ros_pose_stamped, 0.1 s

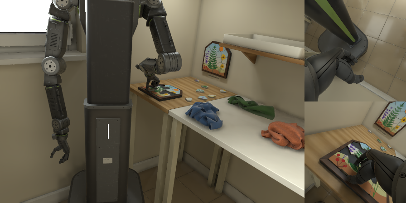R 236 -270 835, 17 12 -98, 57 -82 0, 23, tips 14 15 105, 13 63 105, 5 38 53, -9 36 47, -18 35 43. L -64 266 530, -8 60 -80, 6 80 60, 40, tips 13 -13 104, 18 -66 105, 3 -66 106, -10 -66 102, -23 -68 92. Base. Camera -1234 24 1335, 91 -19 -37, -18 -98 8
right_pose: {position: {x: 0.2359, y: -0.2695, z: 0.8351}, orientation: {x: -0.950, y: -0.295, z: -0.099, w: 0.033}}
right_gripper: {position: 0.0229}
right_thumb: {thumb_x: 0.0135, thumb_y: 0.0148, thumb_z: 0.1048}
right_index: {index_x: 0.0127, index_y: 0.0627, index_z: 0.1051}
right_middle: {middle_x: 0.0054, middle_y: 0.0380, middle_z: 0.0526}
right_ring: {ring_x: -0.0089, ring_y: 0.0360, ring_z: 0.0469}
right_little: {little_x: -0.0184, little_y: 0.0351, little_z: 0.0428}
left_pose: {position: {x: -0.0643, y: 0.2661, z: 0.5297}, orientation: {x: -0.016, y: -0.948, z: -0.316, w: 0.049}}
left_gripper: {position: 0.0403}
left_thumb: {thumb_x: 0.0127, thumb_y: -0.0129, thumb_z: 0.1044}
left_index: {index_x: 0.0176, index_y: -0.0655, index_z: 0.1052}
left_middle: {middle_x: 0.0034, middle_y: -0.0659, middle_z: 0.1058}
left_ring: {ring_x: -0.0104, ring_y: -0.0660, ring_z: 0.1022}
left_little: {little_x: -0.0229, little_y: -0.0681, little_z: 0.0918}
base: {forward: 0.0000, left: 0.0000, turn_left: 0.000}

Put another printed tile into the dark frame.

right_pose: {position: {x: 0.2371, y: -0.2712, z: 0.8320}, orientation: {x: -0.951, y: -0.291, z: -0.100, w: 0.033}}
right_gripper: {position: 0.0077}
right_thumb: {thumb_x: 0.0143, thumb_y: 0.0248, thumb_z: 0.1036}
right_index: {index_x: 0.0136, index_y: 0.0535, index_z: 0.1035}
right_middle: {middle_x: 0.0054, middle_y: 0.0380, middle_z: 0.0525}
right_ring: {ring_x: -0.0091, ring_y: 0.0363, ring_z: 0.0468}
right_little: {little_x: -0.0181, little_y: 0.0351, little_z: 0.0428}
left_pose: {position: {x: -0.0644, y: 0.2661, z: 0.5298}, orientation: {x: -0.016, y: -0.947, z: -0.316, w: 0.049}}
left_gripper: {position: 0.0402}
left_thumb: {thumb_x: 0.0128, thumb_y: -0.0132, thumb_z: 0.1040}
left_ring: {ring_x: -0.0104, ring_y: -0.0659, ring_z: 0.1022}
left_little: {little_x: -0.0226, little_y: -0.0673, little_z: 0.0921}
